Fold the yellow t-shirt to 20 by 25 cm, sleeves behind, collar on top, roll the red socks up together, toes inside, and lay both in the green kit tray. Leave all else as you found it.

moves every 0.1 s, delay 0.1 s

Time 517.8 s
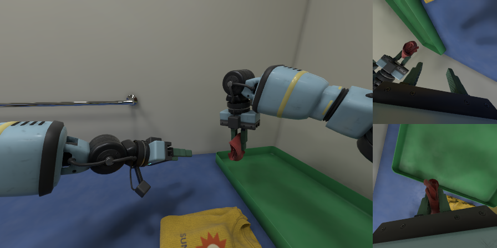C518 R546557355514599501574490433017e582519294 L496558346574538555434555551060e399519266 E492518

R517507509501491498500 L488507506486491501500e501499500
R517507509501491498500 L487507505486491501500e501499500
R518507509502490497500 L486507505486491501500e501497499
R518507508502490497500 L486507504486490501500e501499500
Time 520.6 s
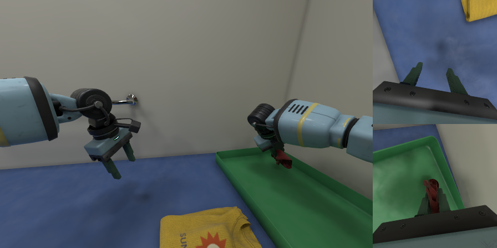C518 R597576374558580515582442495016e594529294 L451565340516597517475521405060e400517266 E492518

R510503502499497495500 L488496492492489503500e503497500
R510503502499497496500 L489497491492489503500e503496499
R509503502499497497500 L489496491493490503500e500500500
R507502502499498497500 L490496492494491502500e498504501
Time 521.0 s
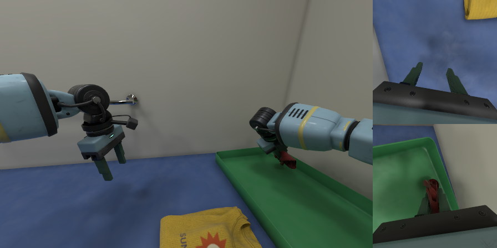C518 R602578375562577517578437500016e595530293 L445564336509599508491509401060e400517266 E492518

R504501501 L493498495496494501500e499504502
R501501500500499499500
hold
hold
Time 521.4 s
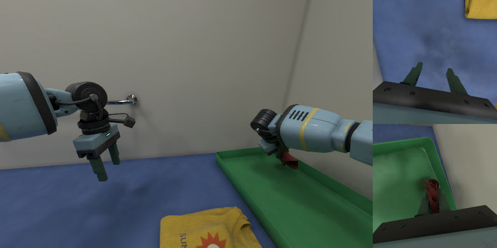C518 R603578375563576518577436501016e595530293 L443563334508600504498504400060e400518266 E492518

hold
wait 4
R500502500500500499500
R500504500
R499506500499499498500
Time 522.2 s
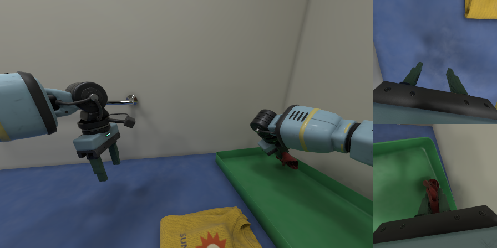C518 R603579375563575518576435501016e596530293 L443564334508600504498504400060e400518266 E492518

R499506500499499498500
R499507500499500498500
R498507500499500498500
R497506500499499498500
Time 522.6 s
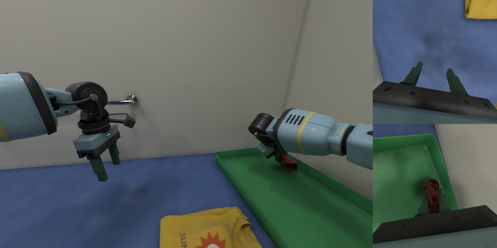C518 R603582375565574517575434502016e595532294 L443564334508600504498504400060e400518266 E492518

R497506500500499498500
R496506499
R494506499
R493505499
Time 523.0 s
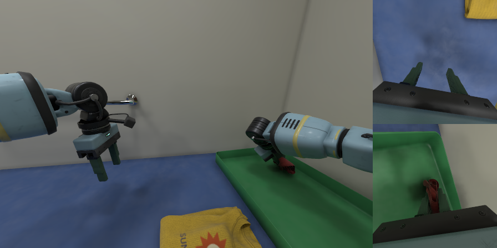C518 R601584375566573518573432503016e594533295 L443564334508600504498504400060e400518266 E492518

R492505499
R491505498
R490505498
R490504499499500499500
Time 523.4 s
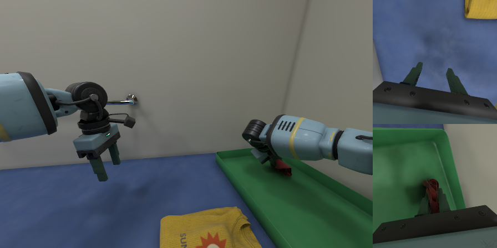C518 R597586374566573517574432503016e593534295 L443564334508600504498504400060e400518266 E492518

R491504499499500498500e491498503
R491503499
R491502499500500498500
R491503499500500498500
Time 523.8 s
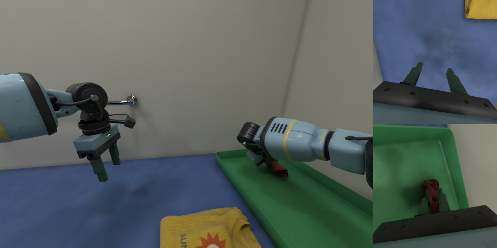C518 R593588374568572517572431504016e590534296 L443564335508600504498504400060e400518267 E492518

R492503499499499498500
R492503498499499498500
R492502498
R493502499500500499500
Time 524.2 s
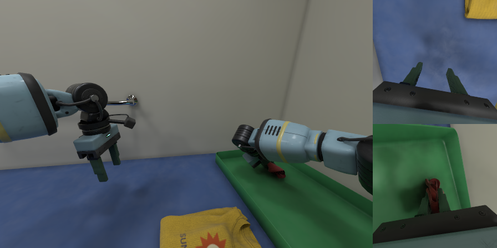C518 R590589373570570517570429505016e587534297 L443564335508600504498504400060e400518267 E492518

R495502500500500499500
R497501500
hold
hold
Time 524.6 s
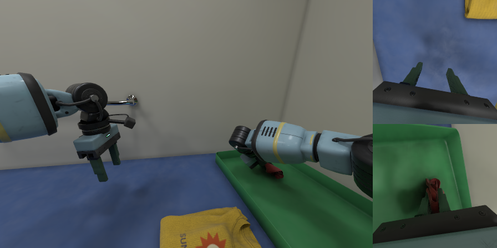C518 R588590373570569517569428504016e586535298 L443564335508600504498504400060e400518267 E492518

hold
R502499500500500500510
R503497500500500500521
R504496500499500501500
R504496500499500502512
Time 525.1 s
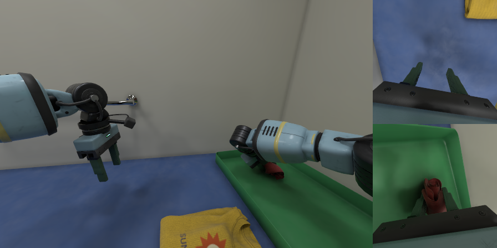C518 R589589373570569517570428505037e586534298 L443564335508600504498504400060e400518266 E492518

R504496500500500503500
R503496501500499505513
R503496501499499506500
R502498500499500507511
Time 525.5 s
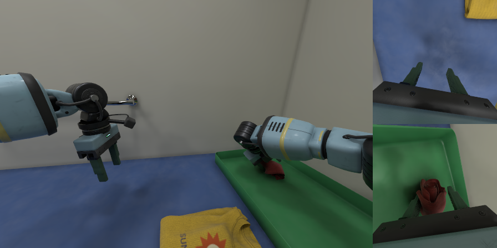C518 R590587373566573517574433506061e589533297 L443564335508600504498504400060e400518267 E492518

R502498500499500508500
R501498500499499509510
R502498500499499509500
R502500500499499509508
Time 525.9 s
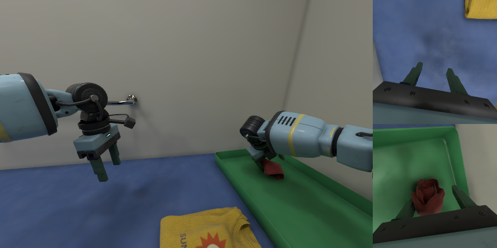C518 R591586373557581516581442507082e592533295 L443564335508600504498504400060e400518266 E492518

R501501501498499509500
R501502501498499509504
R500501500499499507500
R500501500499499505500
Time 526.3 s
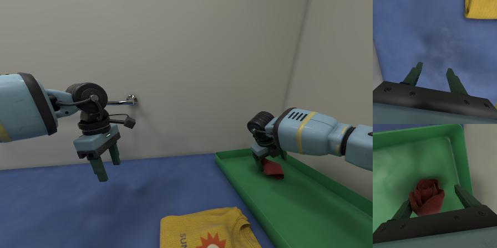C518 R592587373545588514588453509094e595533294 L443564335508600504498504400060e400518266 E492518

hold
R500500500500500501500
hold
hold
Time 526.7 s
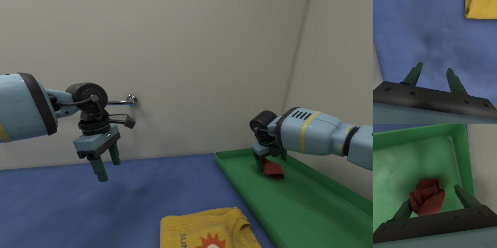C518 R591587373542590514589456510094e596533294 L443564335508600504498504400060e400518266 E492518

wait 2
R499500499500501499500
R498500499501501498500
R496501499501501498500
R496501499500500498500
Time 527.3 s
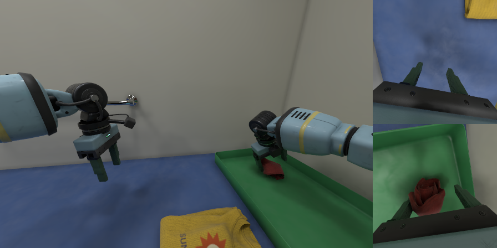C518 R591587373544589514589455509094e596533294 L443564335508600504498504400060e400518266 E492518

R495500499500500498500
R494499500500500498500
R494499499501500497500
R494499499
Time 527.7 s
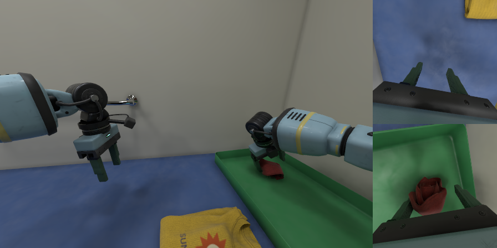C518 R589587373546588515588452509094e595533294 L443564335508600504498504400060e400518266 E492518

R494499499500500499500
R494500499
R495501499
R495500499
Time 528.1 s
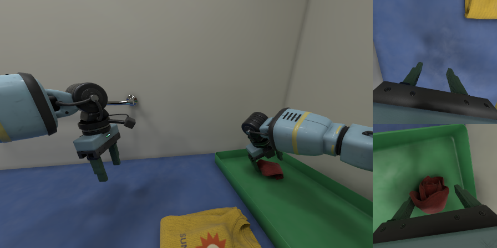C518 R586586372548586515586450509094e593533295 L443564335508600504498504400060e400518267 E492518

R497500500
hold
hold
hold
